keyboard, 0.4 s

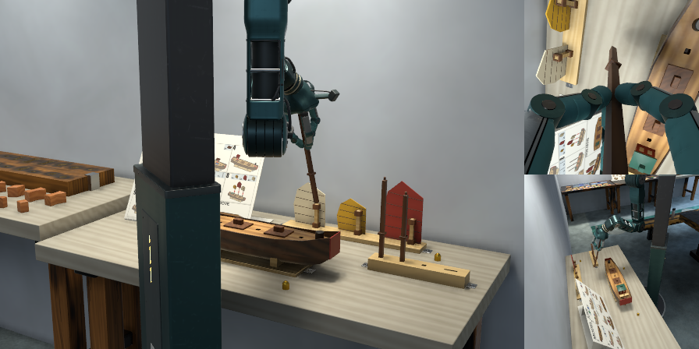R 113 328 1698, 20 95 23, -72 30 -63, 6, tips 0 -9 152, 11 6 153, -10 6 153. Base. Camera 1377, 0 24 97, 100 0 0

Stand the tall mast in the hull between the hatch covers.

> a65 s16 k9 q11 j5 x6 index 0 0 1 middle 0 0 -1
